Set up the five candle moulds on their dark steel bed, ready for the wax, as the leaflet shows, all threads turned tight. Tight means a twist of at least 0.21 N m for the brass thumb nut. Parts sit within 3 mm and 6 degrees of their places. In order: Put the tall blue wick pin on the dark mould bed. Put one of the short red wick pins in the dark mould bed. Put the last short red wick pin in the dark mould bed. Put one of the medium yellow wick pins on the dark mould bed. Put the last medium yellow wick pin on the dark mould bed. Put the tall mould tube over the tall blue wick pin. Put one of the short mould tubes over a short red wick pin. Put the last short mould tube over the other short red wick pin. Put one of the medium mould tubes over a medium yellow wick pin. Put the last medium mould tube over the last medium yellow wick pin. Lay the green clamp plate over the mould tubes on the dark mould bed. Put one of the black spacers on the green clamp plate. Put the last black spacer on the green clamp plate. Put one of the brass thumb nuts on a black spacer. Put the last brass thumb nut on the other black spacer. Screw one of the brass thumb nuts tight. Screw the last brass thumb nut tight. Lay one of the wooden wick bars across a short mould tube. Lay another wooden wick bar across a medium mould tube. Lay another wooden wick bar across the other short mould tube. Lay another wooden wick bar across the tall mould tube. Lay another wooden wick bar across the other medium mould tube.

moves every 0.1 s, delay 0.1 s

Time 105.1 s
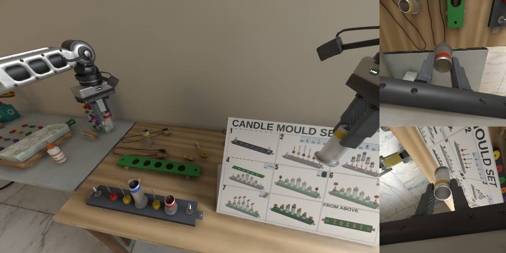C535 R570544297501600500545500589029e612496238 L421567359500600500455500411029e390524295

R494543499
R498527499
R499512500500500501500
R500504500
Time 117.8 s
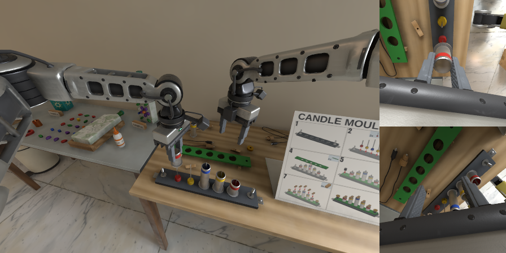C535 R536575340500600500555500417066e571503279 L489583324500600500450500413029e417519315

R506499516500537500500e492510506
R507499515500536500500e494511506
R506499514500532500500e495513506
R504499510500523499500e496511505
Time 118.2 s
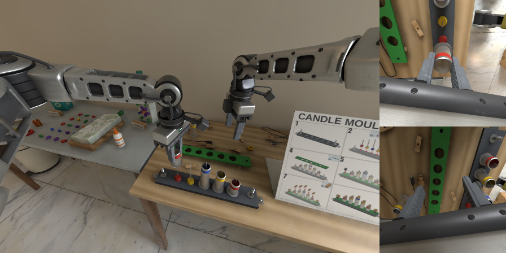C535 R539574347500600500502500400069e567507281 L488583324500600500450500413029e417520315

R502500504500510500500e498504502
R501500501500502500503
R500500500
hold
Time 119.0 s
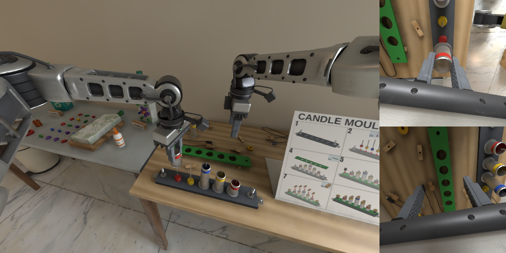C535 R540574349500600500481500402072e566510283 L488583324500600500450500413029e417520315

L499527500
L500535500
L500533500
L500525500
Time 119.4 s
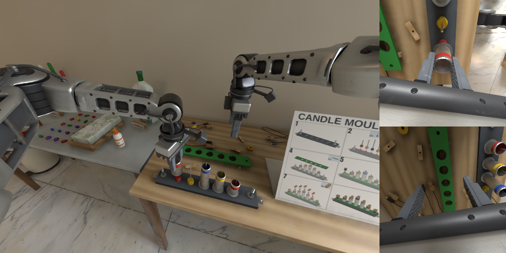C535 R540574349500600500481500402072e566510283 L488596324500600499450499413029e418525316

L500516500
L500510500
L500508500
L500507500
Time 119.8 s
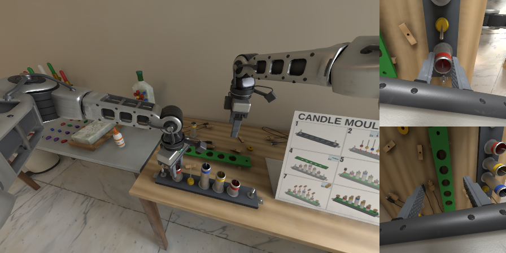C535 R540574349500600500481500402072e566510283 L488603324500600500450500413029e419529317

L500507500
L500506500
L500504500
hold
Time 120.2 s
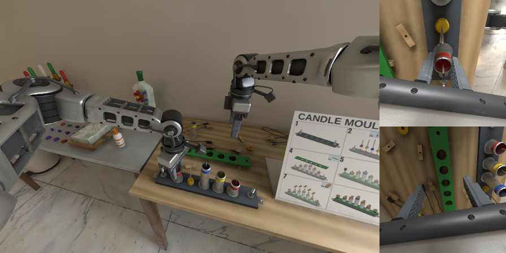C535 R540574349500600500481500402072e566510283 L488605324500600500450500413029e419530317

hold
L500501500500500500512
hold
hold
hold
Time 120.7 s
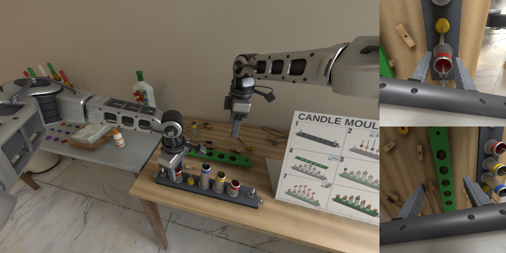C535 R540574349500600500481500402072e566510283 L488606324500600500450500413041e419530317

R500495500 L500496500
R500488499 L500489500
R506479494 L500477500
R516470485 L500464500e496480496
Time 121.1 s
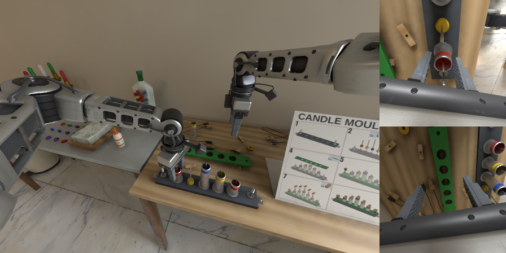C535 R540572349500600500481500402072e566509282 L488604324500600500450500413041e419530317

R527473474 L502461509500495499503
R538486464 L506466524499486498500
R544496459 L511476540498478496504
R546500457 L514487551498472494500
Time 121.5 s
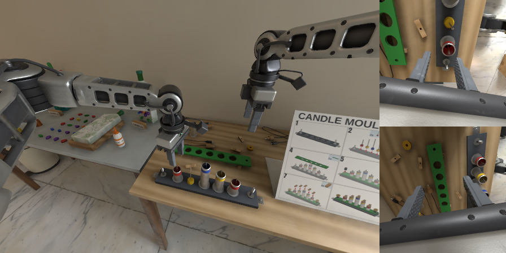C535 R552561339500600500481500402072e580498273 L490588330502600500459500409044e418522316

R546501457e549494460 L514494557498469493503
R546501457e547502458 L515496559500468492500
R546500457e544508456 L515497560501467492504
R546500457e542515454 L515497560502467493500
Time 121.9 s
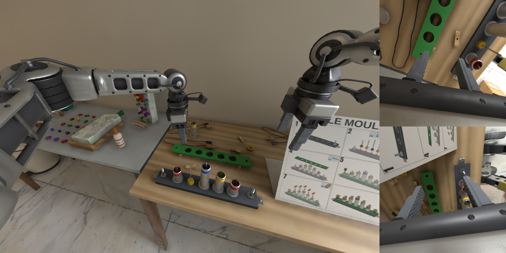C535 R571562319500600501481501402072e601495254 L496584353513599500503499400050e426523319

R546500457e538520452 L514496560503468493503
R547501457e533526451 L514496561504468494500
R547501457 L513501557504470495500
R547502457 L511510548505474495500
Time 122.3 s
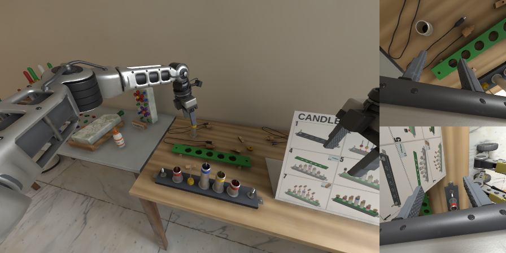C535 R591562300500600501481501402072e618503233 L502582380520597511551499414057e441526322

R541510461 L507516533504482497500
R533524469e512534466 L503518516
R522530481 L501514505502498500503
R510525492 L499507501
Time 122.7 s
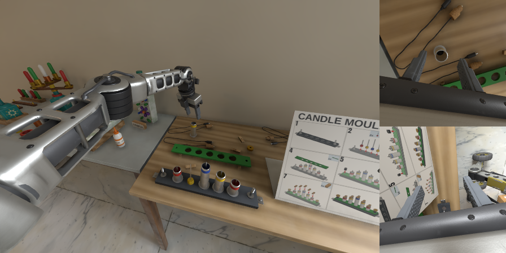C535 R609567283500600501482500402072e625517213 L506587394521596520572499430057e456531322

R502515498
hold
R501502500
hold
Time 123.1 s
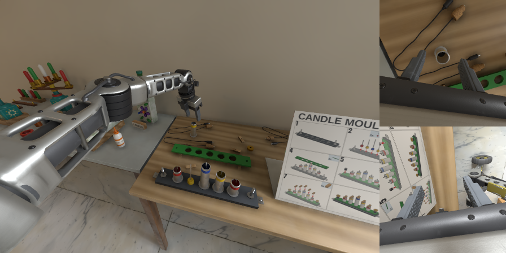C535 R611574281500600500481500402072e626521211 L506589394521595521572500431060e455532322

hold
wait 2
L500505500500494500494
L500512499500487500487
L500519499500483500500
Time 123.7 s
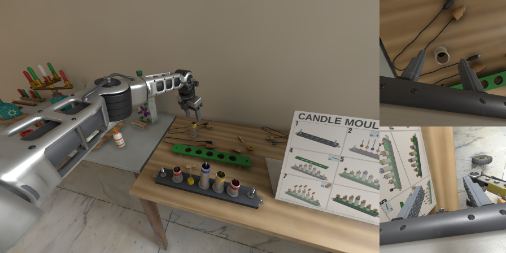C535 R611574281500600500481500402072e626521211 L506589394520595522575500434057e455532322

L500524499500483500500
L501523499500490500500
L500517500
L499512501
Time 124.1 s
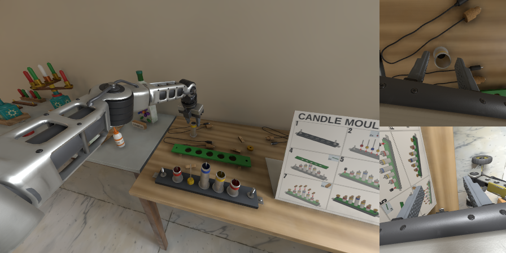C535 R611574281500600500481500402072e626521211 L506599394515595526587500451047e455535322

L500508500
hold
L500501500
L500500500500500500460
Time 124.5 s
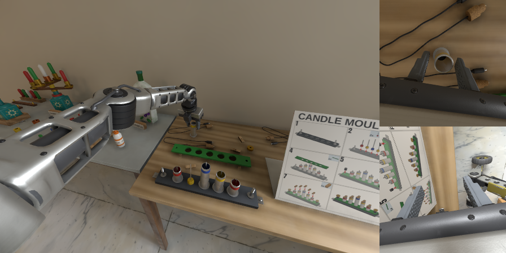C535 R611574281500600500481500402072e626521211 L506602394515595526587500451047e456537322

L500500500500500500460
L500500500500500500460
hold
hold
L500500500500500500471
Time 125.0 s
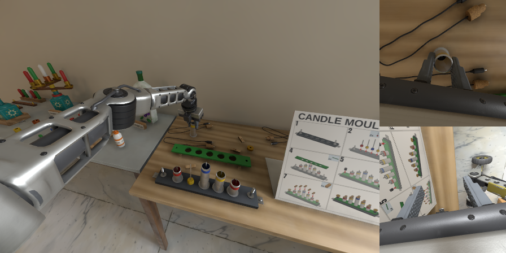C535 R611574281500600500481500402072e626521211 L506602394515595526587500451029e456537322

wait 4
R500492500 L500492500
R498483502 L500482498
R489473510 L499469488500505500500
R479469519 L498462475499511500500
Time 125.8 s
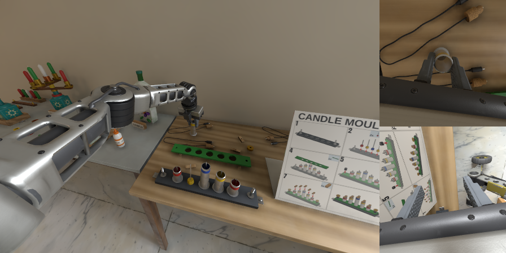C535 R611571281500600500481500402072e626520211 L506599394515595526587500451029e455535322

R469479528 L498466461499517500500
R463492535 L498474450500521500500e455477494
R459499539 L498477443500524500500e457480491
R456500541 L497477438499526500500e461484489
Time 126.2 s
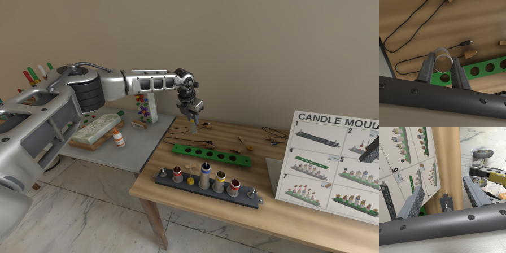C535 R599562293500600500481500402072e622510225 L505585378520595523574501432029e437524321

R455500542 L497476437499527500500e466487488
R455500543 L497475437499527500500
R454500543 L497476436499526500500
R454500543 L496476436499526500500
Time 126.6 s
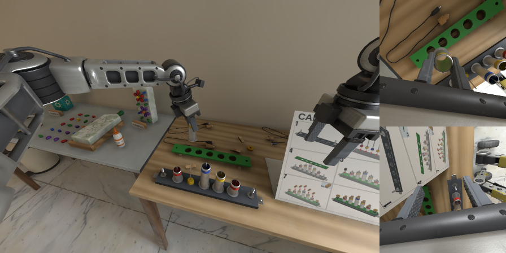C535 R579562312500600499481499402072e611503248 L503574351527595513542501409029e422518316

R455500543 L496482440499526501500
R455501543 L497491446499523501500e489495493
R455501544 L498503463499516500500
R456501543 L499513484
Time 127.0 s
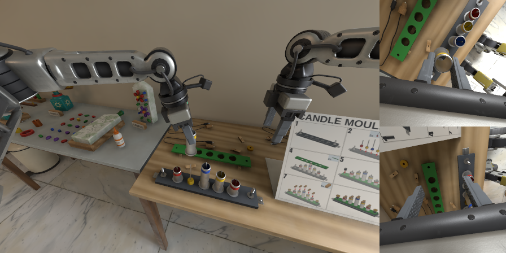C535 R559562331500600499481499402072e593503268 L501566325529596502506501400029e414516312

R462512537 L500513497
R471527529 L500506500
R484530518
R495523508
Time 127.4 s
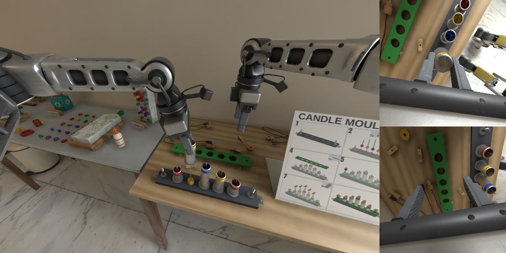C535 R542567347500600499481499402072e571511282 L501570321530596500500500400029e413517312

R501513502
R501505500
hold
hold
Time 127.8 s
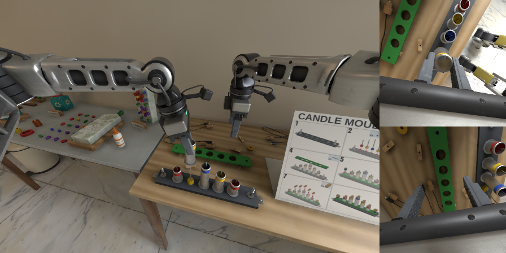C535 R540574349500600500481500402072e569515284 L501570321530595500500500400029e413517312

hold
hold
L500509500
L499520500
L499533500
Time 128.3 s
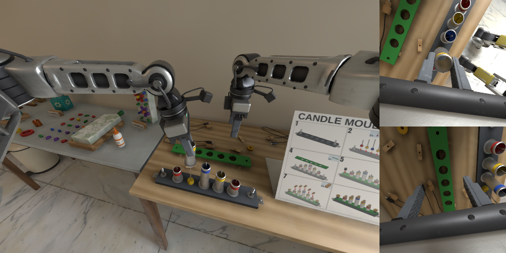C535 R540574349500600500481500402072e570515284 L501573321530596500500500400029e413518312

L500542500
L500536500
L500524500e501506502
L500511500
